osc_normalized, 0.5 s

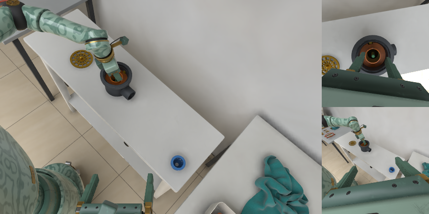R 406 -168 403, 43 73 -54, 90 -38 22, 110. L 524 293 122, 26 1 -96, 2 -100 0, 58. Camera 396 -251 930, 26 37 -89, 92 -38 12

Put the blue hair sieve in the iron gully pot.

[0.000, 0.000, 0.000, 0.000, 0.000, 0.000, -1.00, 0.144, -0.590, 0.091, -0.003, -0.128, -0.218, -0.49]
